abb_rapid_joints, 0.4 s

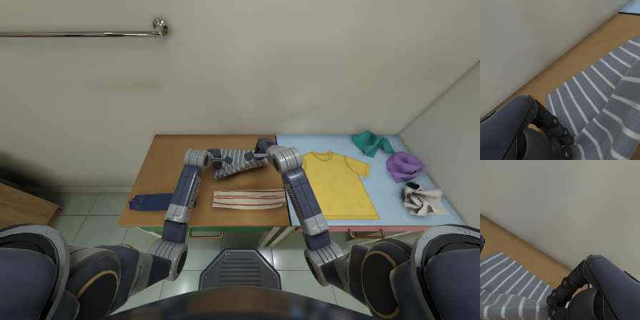R joints 18 14 -38 105 1 -67 23, 521 -75 899, 19 19 -96, 98 5 21, 0, tips 15 36 125, 24 45 124, 7 48 125, -10 43 56, -22 42 51. L joints -6 15 -5 87 1 -65 8, 534 105 798, -1 -9 -100, -100 9 0, 0, tips 15 -34 124, 24 -47 124, 6 -47 124, -10 -43 56, -22 -42 51. Torso joints 597. Base. Head 0 54. Camera 106 0 1448, 58 0 -82, 0 -100 0
T_ROB_R: MoveAbsJ [17.8,14.0,-37.6,105.5,1.5,-66.9,22.6], vmax, fine, tool0;
T_ROB_R: g_MoveTo 0.0;
T_ROB_R: Set_thumb [14.8,35.5,124.7];
T_ROB_R: Set_index [23.9,45.3,124.0];
T_ROB_R: Set_middle [6.7,47.5,124.8];
T_ROB_R: Set_ring [-10.4,43.3,55.6];
T_ROB_R: Set_little [-21.9,41.9,50.7];
T_ROB_L: MoveAbsJ [-6.4,15.1,-4.8,86.9,1.5,-64.5,7.8], vmax, fine, tool0;
T_ROB_L: g_MoveTo 0.0;
T_ROB_L: Set_thumb [15.1,-34.4,123.7];
T_ROB_L: Set_index [23.5,-46.6,124.5];
T_ROB_L: Set_middle [5.8,-47.1,123.6];
T_ROB_L: Set_ring [-10.0,-42.7,56.1];
T_ROB_L: Set_little [-21.8,-41.9,50.6];
Set_torso [596.9];
Set_base [0.0,0.0,0.0];
Set_head [0.1,54.5];

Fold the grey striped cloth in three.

T_ROB_R: MoveAbsJ [19.1,6.1,-37.6,108.9,-4.1,-61.8,22.1], vmax, fine, tool0;
T_ROB_R: g_MoveTo 0.5;
T_ROB_R: Set_thumb [15.8,48.0,120.8];
T_ROB_R: Set_index [22.3,42.4,122.5];
T_ROB_R: Set_middle [5.9,42.9,122.3];
T_ROB_R: Set_ring [-10.2,43.0,55.6];
T_ROB_R: Set_little [-21.5,41.8,50.6];
T_ROB_L: Set_thumb [15.7,-42.8,121.4];
T_ROB_L: Set_index [21.9,-42.2,122.7];
T_ROB_L: Set_middle [5.5,-45.5,122.8];
T_ROB_L: Set_ring [-10.6,-42.2,55.6];
T_ROB_L: Set_little [-21.4,-41.9,50.5];
Set_base [0.0,0.1,0.0];
Set_head [0.0,54.5];
